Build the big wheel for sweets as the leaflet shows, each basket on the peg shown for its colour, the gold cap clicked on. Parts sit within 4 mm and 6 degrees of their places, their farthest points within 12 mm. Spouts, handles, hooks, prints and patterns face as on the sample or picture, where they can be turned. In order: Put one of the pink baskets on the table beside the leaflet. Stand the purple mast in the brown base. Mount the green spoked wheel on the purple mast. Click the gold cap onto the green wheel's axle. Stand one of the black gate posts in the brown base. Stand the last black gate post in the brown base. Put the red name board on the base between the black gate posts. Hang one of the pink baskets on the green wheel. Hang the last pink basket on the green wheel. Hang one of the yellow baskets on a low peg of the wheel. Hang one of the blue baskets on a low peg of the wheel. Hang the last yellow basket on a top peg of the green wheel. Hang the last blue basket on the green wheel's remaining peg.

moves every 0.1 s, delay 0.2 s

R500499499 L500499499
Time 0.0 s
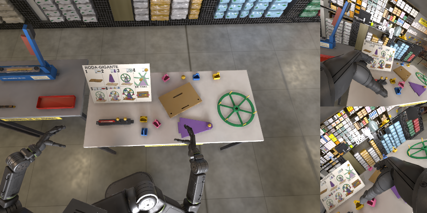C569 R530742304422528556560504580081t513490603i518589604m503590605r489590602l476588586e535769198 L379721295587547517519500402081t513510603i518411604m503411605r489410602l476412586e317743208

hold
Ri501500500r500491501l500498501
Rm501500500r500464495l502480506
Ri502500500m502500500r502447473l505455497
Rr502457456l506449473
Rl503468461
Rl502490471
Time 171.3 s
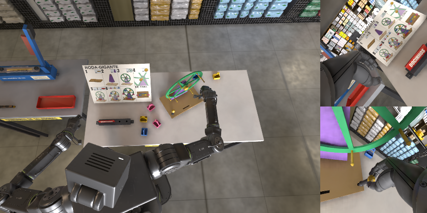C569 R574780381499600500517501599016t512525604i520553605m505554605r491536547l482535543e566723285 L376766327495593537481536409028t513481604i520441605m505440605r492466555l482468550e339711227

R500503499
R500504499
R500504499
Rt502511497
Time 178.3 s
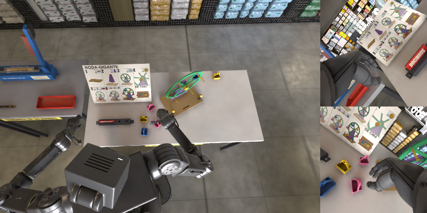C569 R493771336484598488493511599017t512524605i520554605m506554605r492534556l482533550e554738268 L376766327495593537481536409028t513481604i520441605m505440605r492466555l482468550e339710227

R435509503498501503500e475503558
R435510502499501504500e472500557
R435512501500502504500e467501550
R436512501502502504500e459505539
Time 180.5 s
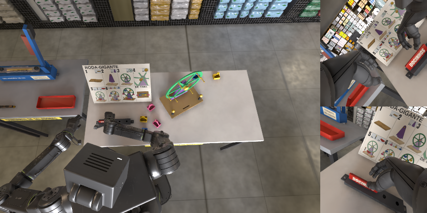C569 R411784337466594499496499600017t512524605i520554605m506554605r492534556l482533550e501749295 L376766327495593538481536409028t513481604i520441605m505440605r492466555l482468550e339711226

hold
hold
hold
R497511500
R494523500
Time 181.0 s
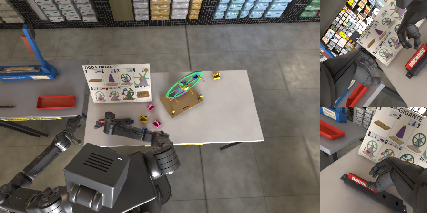C569 R411784337466594499496499600017t512524605i520554605m506554605r492534556l482533550e501749295 L376766327495593537481536409028t513481604i520441605m505440605r492466555l482468550e339711226

R491529500
R492526500
R495517500
hold
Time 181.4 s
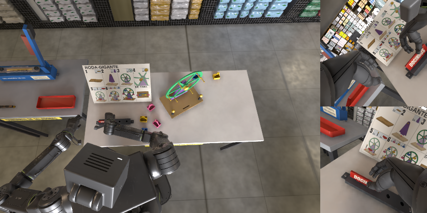C569 R409792337466594499496500600017t512524605i520554605m506554605r492534556l482533550e498749293 L376766327495593537481536409028t513481604i520441605m505440605r492466555l482468550e339711226

hold
R501500499t500503500i500497500m500497500
Rt500506500i500495500m500495500
Ri500495500m500494500
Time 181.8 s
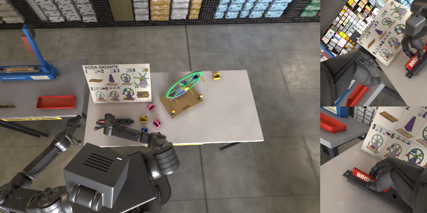C569 R407795337466594499496499600017t512524605i520554605m506554605r492534556l482533550e497749293 L376766327495593537481536409028t513481604i520441605m505440605r492466555l482468550e339711226

Rt500505500i500495500m500494500
Rt500505500i500495500m500494500
Rt500505500i500495500m500494500
Rt500500499i500494499m500499499
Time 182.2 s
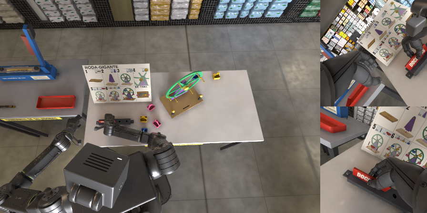C569 R407795337466594499496499600005t512530605i520548606m506547606r492534556l482533550e497749293 L376766327495593537481536409028t513481604i520441605m505440605r492466555l482468550e339711226

Rt502518493i498492497m499491495r500500498l500500499
Rt505534482i496486493m498484490l501500498
Rt507543471i495481489m498480486r500500497
Rt507541472l501500498
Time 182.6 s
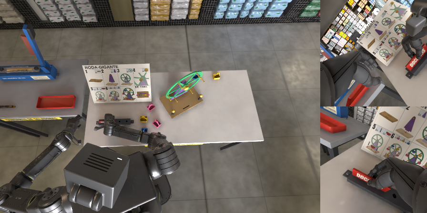C569 R407795337466594499496499600001t512531605i520545605m506545605r492534555l482533550e497749293 L376766327495593537481536409028t513481604i520441605m505440605r492466555l482468550e339711226

Ri496479488m498479486r500500498l501500498
Ri496479488r500500498l500500498
Rr500500498l500500498
hold
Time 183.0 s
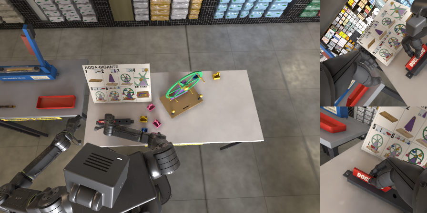C569 R407795337466594499496499600000t512533604i519545605m505545605r492534552l483533547e497749293 L376766327495593537481536409028t513481604i520441605m505440605r492466555l482468550e339711226

Rr500500498l500500498
hold
R501494499
R501485499499500501500r500501498l500501499e502497505
R504475499e505497507
R508470498e508498506
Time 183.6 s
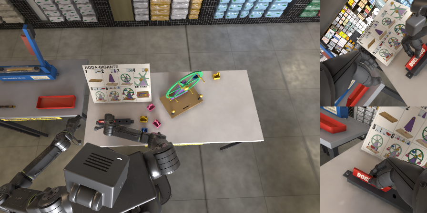C569 R407793337466594499496500600000t512533604i519545605m505545605r492534549l482533544e497749293 L376766327495593537481536409028t513481604i520441605m505440605r492466555l482468550e339710226

R518467496500501501500e517500503
R533464493500503501500r499501499l500501499e529502500
R546464489499504502500e541502497
R554466486499503502500e542507479
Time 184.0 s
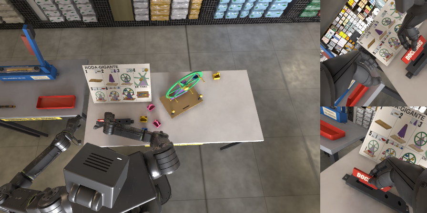C569 R412782336465594499497500600000t512533604i519545605m505545605r492535548l482534544e503749294 L376766327495593538481536409028t513481604i520441605m505440605r492466555l482468550e339710226

R558468485499503502500e532515447
R560470486499503502500e519518422
R563473487500504501500e511514415
R566476488500504500500e508506421
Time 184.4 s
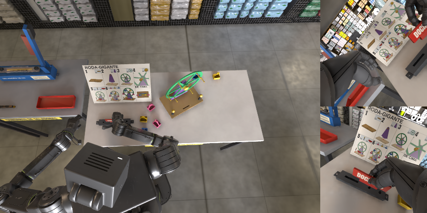C569 R431771331462592499500502600000t512533604i519545605m505545605r491535547l482535543e515753281 L376766327495593537481536409028t513481604i520441605m505440605r492466555l482468550e339710226

R567479490e509499432
R567482491e510495443
R568486494500500498500
R568492498499498497500e547487483
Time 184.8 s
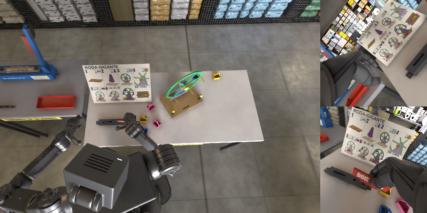C569 R452763328461592499503502600000t512533604i519545605m505545605r491535547l482535543e519754257 L376766327495593538481536409028t513481604i520441605m505440605r492466555l482468550e339710227

R568501504499494495500
R566510510499490494500
R563517514499487493500
R561521517499486493500
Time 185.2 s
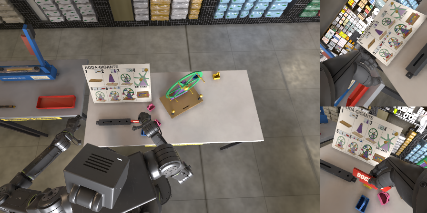C569 R475762329465594496498503600000t512533604i519545605m505545605r491535547l482535543e537748253 L376766327495593538481536409028t513481604i520441605m505440605r492466555l482468550e339710227

R562520516500487495500
R564516514500488498500
R566510511501491501500
R567505508501493503500e534464490
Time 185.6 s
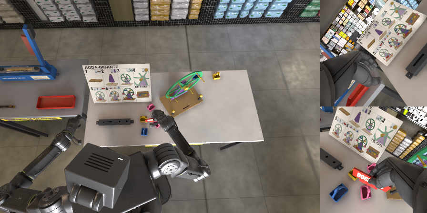C569 R496770334472595490482505598000t512533604i519545605m505545605r491535547l482535543e556737254 L376766327495593537481536409028t513481604i520441605m505440605r492466555l482468550e339710227

R568503508501494504500e527468489
R567502509502494505500e522472493
R565503514502494505500e518477503
R562507521503493504500
